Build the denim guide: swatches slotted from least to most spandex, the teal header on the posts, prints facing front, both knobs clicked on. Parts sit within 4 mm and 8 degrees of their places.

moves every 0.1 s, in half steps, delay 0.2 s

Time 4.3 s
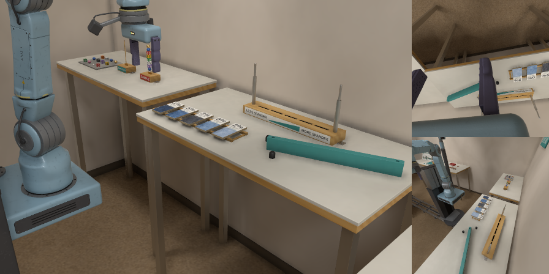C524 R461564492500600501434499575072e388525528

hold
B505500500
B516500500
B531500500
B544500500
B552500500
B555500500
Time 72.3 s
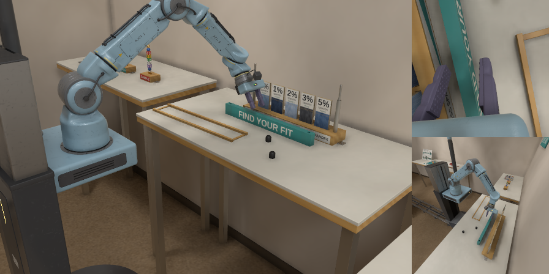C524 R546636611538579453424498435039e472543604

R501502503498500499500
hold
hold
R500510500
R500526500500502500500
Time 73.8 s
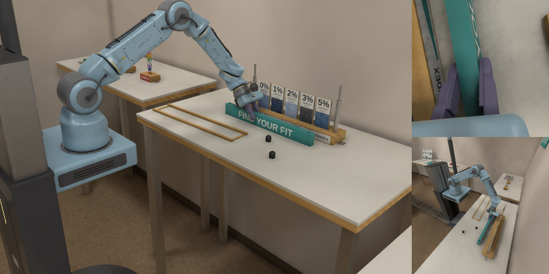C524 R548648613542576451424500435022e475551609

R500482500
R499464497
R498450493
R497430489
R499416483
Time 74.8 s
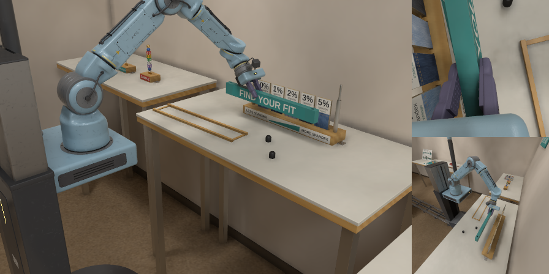C524 R549620609542577451424500435022e467534600

R548418513
R554428522
R557440527
R557458531
R552478534
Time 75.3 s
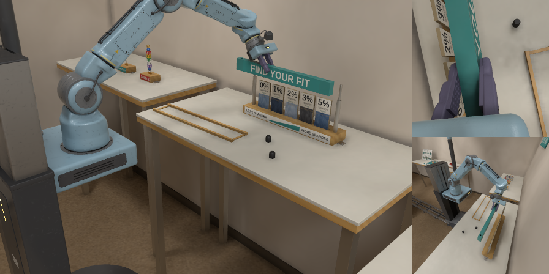C524 R561598612541577451424500435022e471538600

R544492533499498497500
R533498528
R523500520
R513500513
R504500506
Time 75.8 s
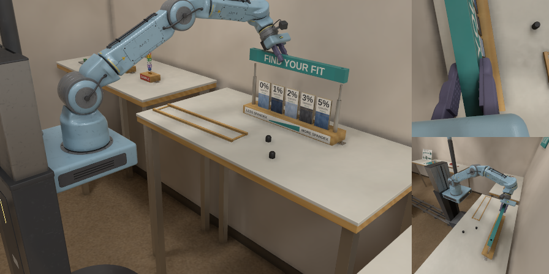C524 R572595620542577452425500434022e480554605

R502498501
hold
hold
hold
R496502499
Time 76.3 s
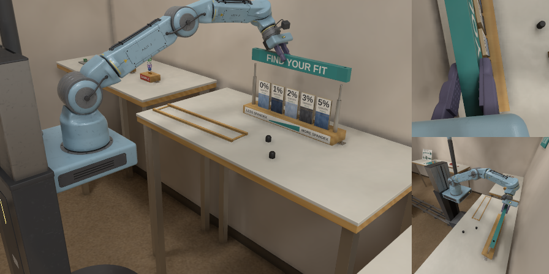C524 R574595621542577452425500434022e481556606

R495506496
R493506496497500501500
R495508496
R496510499500500500500
R498510499
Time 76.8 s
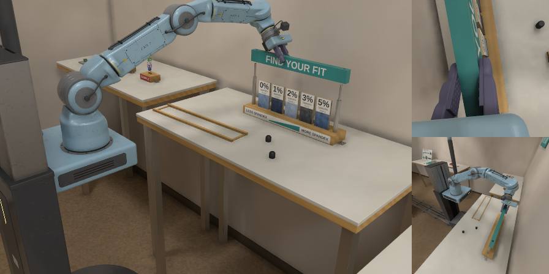C524 R572597621542577451425499434022e480554605

R500508500
R500510500
R500508500
hold
hold
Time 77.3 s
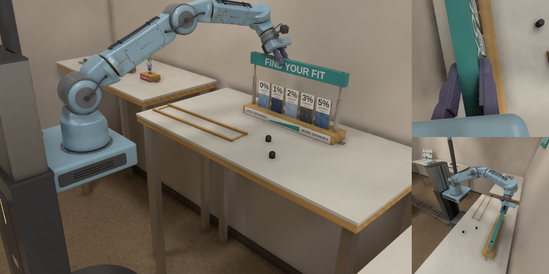C524 R572599621542577451425499434022e480554605

R500508500
R500518500
R500532500
R500538500
R500540500
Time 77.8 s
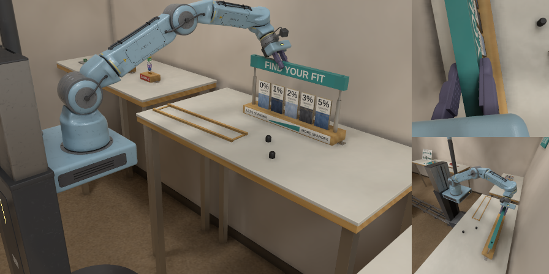C524 R572603620542577451425499434022e480554605

R500534500
R501522503
R499514502500500500517
R500508500
R500504500
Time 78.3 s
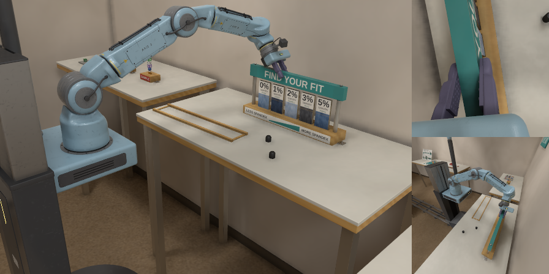C524 R572611620542577451425499434024e481556606

hold
hold
hold
R498490499
R497478497
R497458497
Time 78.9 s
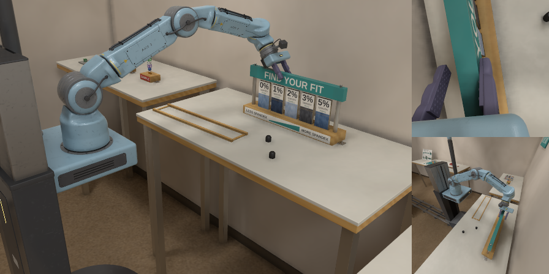C524 R572611620542577451425499434039e480556606

R497448495
R492464485500504500500
R485490468497510501500
R475502441497518501500
R465506419496526499500e487456468
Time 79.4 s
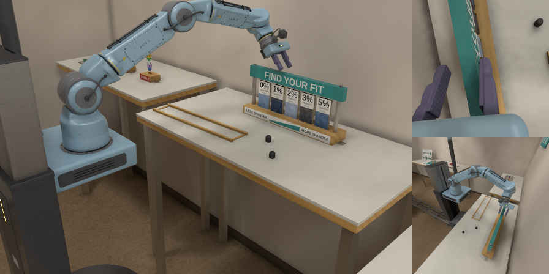C524 R569602615539576448421498438039e478550604

R459510407496530499500
R459520405496532501500
R460530403494534500500
R464538404492532499500
R469548408492532499500
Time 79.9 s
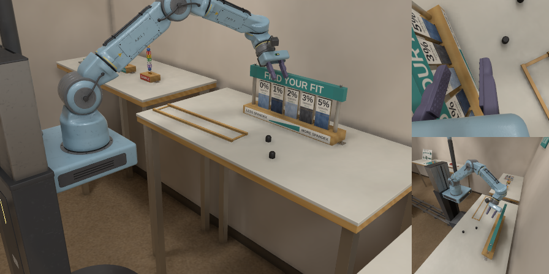C524 R559607590523573436407497464039e475541596

R472554411492534498500
R476562419492532498500
R477568421492530498500
R484576426490530497500
R487582431490530497500
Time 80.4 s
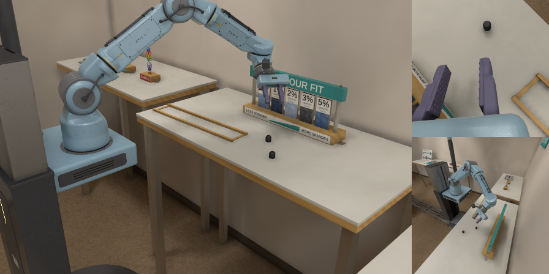C524 R552622569506569427401497490039e480544592

R489582437490526499500
R491576444490524499500
R494558460492518498500
R497538476496512499500
R497516489
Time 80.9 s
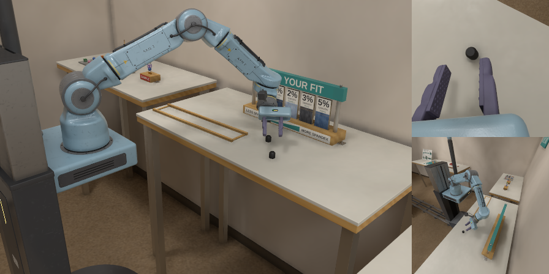C524 R549642553489562422401499514039e490559590

R499506496
hold
hold
R502512492
R504524482
R504534476
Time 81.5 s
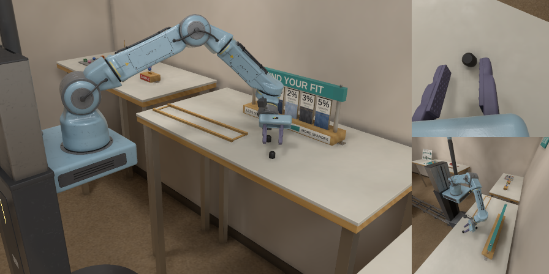C524 R549644551487562422401500516039e492562589

R503536478501500498500
R505528485
R505518491500500500462
R503508497
R503502499
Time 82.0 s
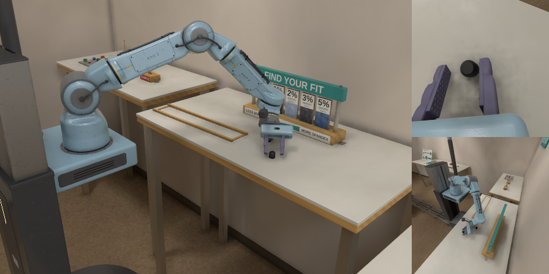C524 R550652546488562422401500516039e495567587

hold
hold
hold
hold
hold
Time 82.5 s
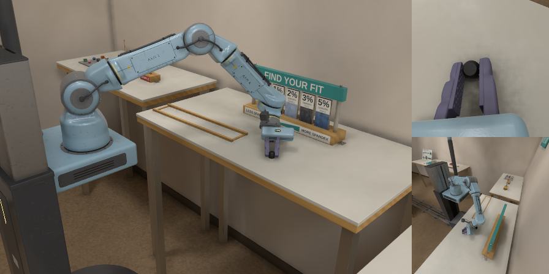C524 R551653546488562422401500516019e495567586

R502492501
R504482501500498500500
R513466506504490501500
R525450512508480502500
R543438522513466504500
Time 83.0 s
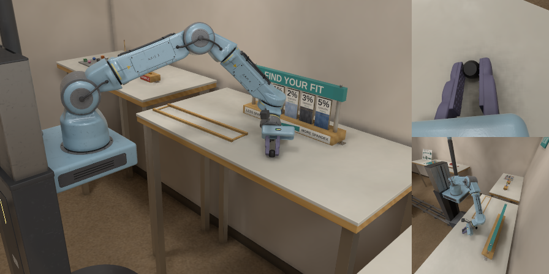C524 R551650546489562422401500514019e494565586

R560432530515454505500
R572428536517444506500
R579426540516440503500
R581424541513438500500
R581424543508438496500
